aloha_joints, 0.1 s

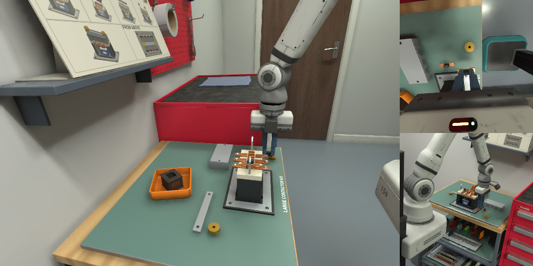R joints 21 23 129 0 28 -114, 431 -144 875, 0 0 -100, -100 -5 0, 13. Torso joints 483. Base. Camera 429 458 1199, 31 -86 -40, -95 -31 -7
[0.372, 0.398, 2.255, 0.007, 0.486, -1.996, 0.12, 0.483, 0.000, 0.000, 0.000]

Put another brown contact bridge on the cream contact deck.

[0.358, 0.273, 2.221, 0.006, 0.647, -1.980, 0.00, 0.483, 0.000, 0.000, 0.000]
